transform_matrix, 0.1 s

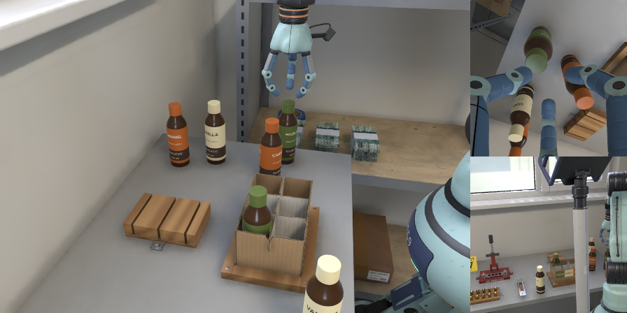R 347 -197 1057, 0 2 -100, 7 100 2, 42, tips 0 -29 147, 25 15 146, -25 14 147. Base. Camera 336 640 1399, 14 -83 -54, -99 -16 -1
matrix: -0.997 0.074 -0.003 0.347 0.074 0.997 0.016 -0.197 0.004 0.016 -1.000 1.057; gripper: 0.042; thumb: 0.000 -0.029 0.147; index: 0.025 0.015 0.146; middle: -0.025 0.014 0.147
base: 0.000 0.000 0.000

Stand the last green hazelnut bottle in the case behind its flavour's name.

matrix: -0.997 0.074 -0.003 0.346 0.074 0.997 0.006 -0.215 0.004 0.005 -1.000 1.050; thumb: 0.000 -0.029 0.146; index: 0.026 0.014 0.147
